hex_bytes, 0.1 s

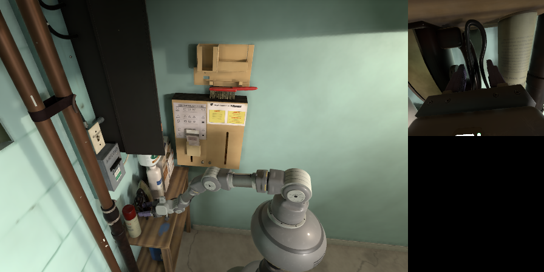R -363 1032 773, -99 16 -2, 3 5 -100, 48. Camera 1973, 0 55 83, 100 0 0

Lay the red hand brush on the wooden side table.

8028037638008008007D0
